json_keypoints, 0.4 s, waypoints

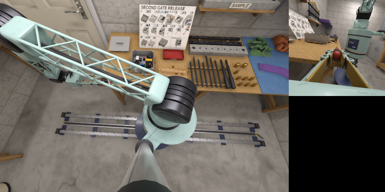R 548 114 840, -75 -66 -7, -66 75 0, 28. Base. Head -45 69. Camera 20 170 1557, 26 -26 -93, -71 -71 0
{"arm": {"points": [638.3, 193.3, 848.2, 564.5, 96.0, 839.9, 532.5, 132.3, 840.0]}, "base": [0.0, 0.0, 0.000], "head": [-0.787, 1.199]}

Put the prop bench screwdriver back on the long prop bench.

{"arm": {"points": [638.0, 193.4, 850.0, 572.1, 87.3, 839.9, 524.6, 141.0, 840.2]}}
